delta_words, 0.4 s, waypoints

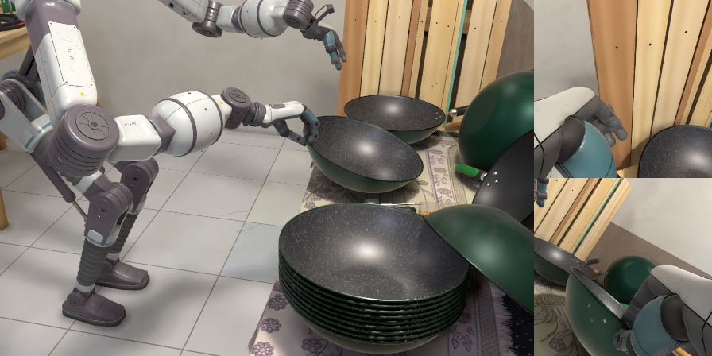R 117 648 1491, 52 84 16, 80 -54 26, 0, tips 23 54 151, 24 71 154, 7 70 152. L 259 551 1951, 49 86 -12, -24 0 -97, 60, tips 21 -18 153, 30 -98 155, 5 -99 154. Base. Camera 1347, 1 46 89, 100 -2 0

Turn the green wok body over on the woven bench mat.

R left 8 down 22 near 2 tipaway 2 tipright 6t502527487i504477490m500494497 L right 0t500500500i500501500m500500500 B500500500
